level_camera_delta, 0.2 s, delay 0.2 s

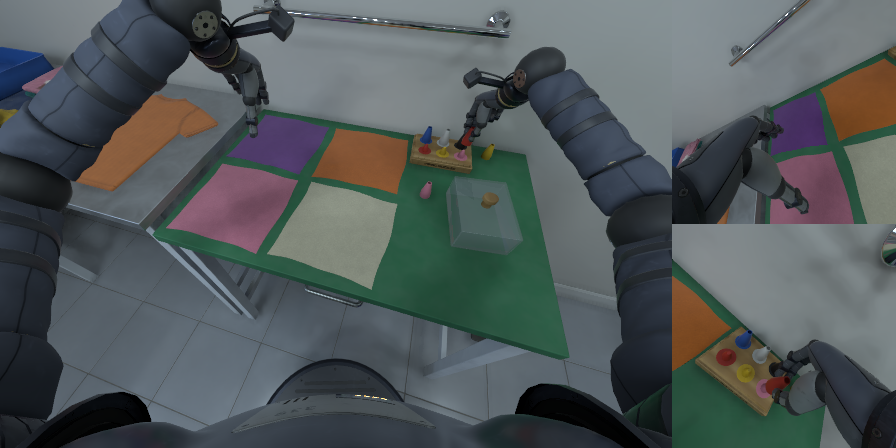R 362 397 590, 0 100 0, 14 1 99, 14, tips 15 31 124, 24 61 125, 6 60 125, -10 42 56, -22 42 51. L -156 275 474, 0 100 0, 2 0 -100, 96, tips 15 12 123, 21 -106 124, 4 -106 125, -13 -107 122, -28 -104 102. Base. Head -1 54. Camera 1269, 0 81 59, 100 0 0

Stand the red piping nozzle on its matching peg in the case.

R435501527500500500486t501511497i499494498m500496498r500500500l500500500 L500500500 B500500500
